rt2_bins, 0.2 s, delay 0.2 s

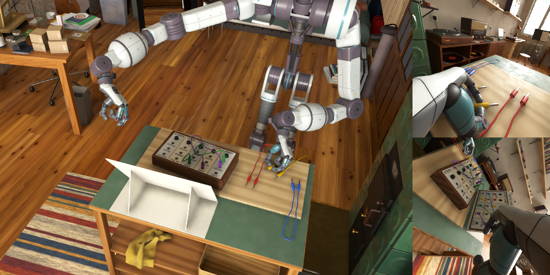R 831 -630 1005, 49 -8 -87, 16 99 0, 35, tips 23 20 140, 23 96 141, 9 54 93. L 615 85 813, 57 -34 -75, -52 -85 0, 0, tips 24 -42 133, 28 -70 136, 9 -55 82. Base. Camera 1869 211 2044, -71 -26 -66, -38 92 4

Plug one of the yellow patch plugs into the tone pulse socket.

0 128 128 128 128 128 128 180 128 128 128 128 128 128 128 128 128 133 116 153 132 133 120 255 128 127 128 128 129 128 128 127 127 128 128 128
